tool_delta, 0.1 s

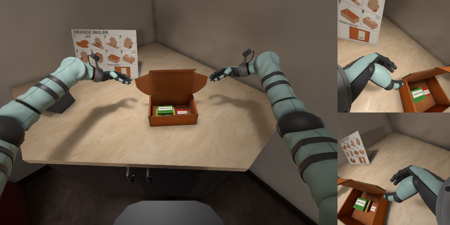R 217 361 543, -87 44 -23, -6 38 92, 35, tips 13 16 104, 18 63 105, 3 63 105. L -192 361 520, 89 43 -13, 5 -38 -92, 34, tips 12 -16 104, 17 -63 105, 3 -63 105. Base. Head 0 45. Camera 533, 0 75 67, 100 0 0

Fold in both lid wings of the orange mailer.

R500500499500500500500t500500500i500500500m500500500 L500500500500500500501t500500500m500500500 B500500500
